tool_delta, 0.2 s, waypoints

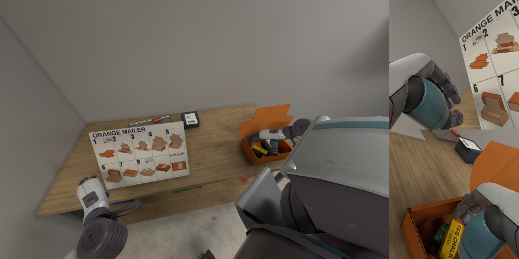R 389 624 468, 0 100 0, -78 0 63, 93, tips 22 1 153, 30 115 154, 6 114 154. L -385 542 208, -45 79 41, 58 61 -54, 13, tips 21 -42 153, 30 -75 154, 6 -75 154. Base. Head -42 45. Camera 1524, 0 71 71, 100 0 0

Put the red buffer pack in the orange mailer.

R500500496500500500499t500500500i500500500m500500500 Lt500500500i500500499 B500500500 E501500
